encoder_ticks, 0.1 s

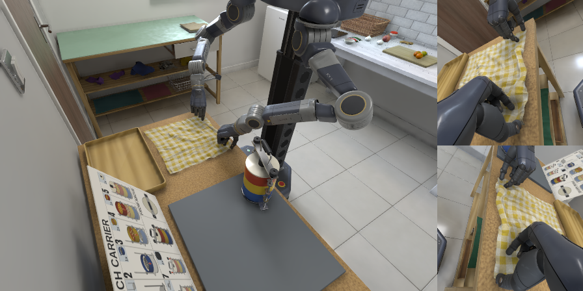R joints 72 52 -121 108 56 -43 -20, 348 -99 15, 0 0 -100, 42 91 0, 25, tips 15 13 125, 16 63 125, 6 44 74, -10 40 66, -21 39 59. L joints 71 68 -128 108 65 -28 -17, 348 139 15, 0 -1 -100, -46 89 -1, 11, tips 15 -26 124, 15 -61 126, 6 -44 74, -10 -41 66, -22 -39 60. Torso joints 579. Base. Camera 772 743 707, -38 -61 -69, -86 51 2
2871,2645,677,3281,2684,1555,1822,25,15,13,125,16,63,125,6,44,74,-10,40,66,-21,39,59,2851,2821,589,3281,2786,1727,1858,11,15,-26,124,15,-61,126,6,-44,74,-10,-41,66,-22,-39,60,579,0,0,2048

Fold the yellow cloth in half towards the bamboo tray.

2865,2638,676,3271,2681,1559,1821,9,15,17,125,16,59,125,6,44,75,-10,40,66,-21,39,59,2842,2814,591,3273,2781,1720,1863,0,15,-31,125,16,-56,126,6,-44,74,-10,-41,66,-21,-39,60,579,0,0,2048
